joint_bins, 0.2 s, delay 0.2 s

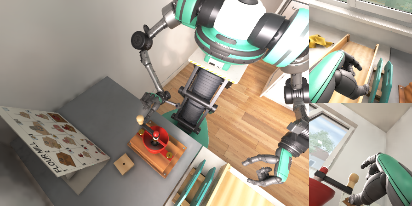R joints 36 42 -88 97 -93 -88 130, 472 -117 215, 100 9 0, 0 -5 100, 50, tips 15 2 125, 15 91 126, 7 43 74, -10 40 66, -21 39 60. L joints -19 34 22 129 44 -57 57, 441 314 221, 40 -58 -70, -82 -57 0, 24, tips 15 -20 124, 15 -74 125, 6 -43 74, -10 -40 66, -22 -39 60. Torso joints 368. Base. Camera 733 87 775, -48 -30 -82, -59 81 5

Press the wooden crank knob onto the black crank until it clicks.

131 124 130 121 130 132 131 135 128 128 128 128 128 128 128 128 128 128 128 128 128 128 128 128 128 128 128 128 128 128 64 128 128 128 128 128 128 128 128 128 128 128 128 128 128 128 128 128 128 128
